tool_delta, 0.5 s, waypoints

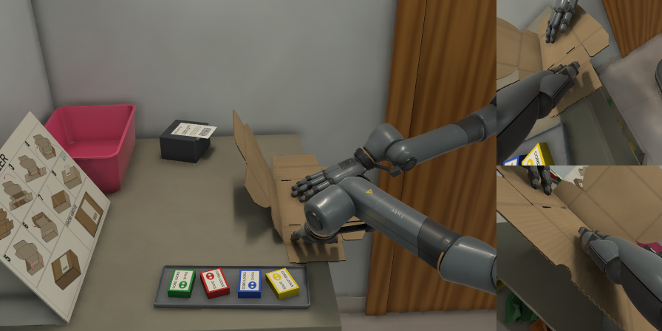R 196 833 1233, -25 97 -6, -94 -26 -24, 28, tips 58 103 74, 33 142 97, 6 153 101, -22 143 98. L 135 798 939, 0 99 -13, 13 -13 -98, 31, tips 58 -103 74, 33 -144 95, 6 -158 94, -22 -145 96. Base. Camera 1577, -1 50 87, 100 3 0

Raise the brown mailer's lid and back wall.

R497489523513501496484t500500500i499491508m500471522r501497504 L499502514491502502483i499506507m500521521r501504505 B500500502
